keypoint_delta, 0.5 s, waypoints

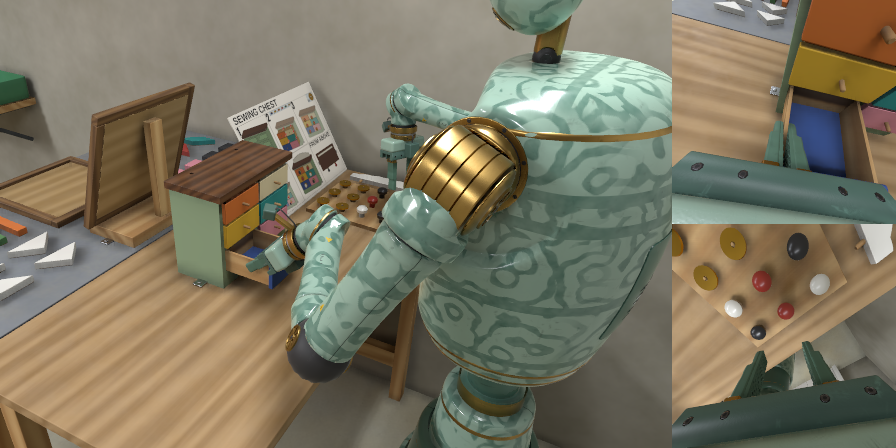R 201 598 1293, 5 99 -13, 81 3 59, 50. L -137 636 940, -69 64 34, 44 0 90, 5. Base. Camera 716, 2 49 87, 100 -5 0

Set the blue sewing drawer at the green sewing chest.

R500501501 L476500510498501497502501505 B500501500
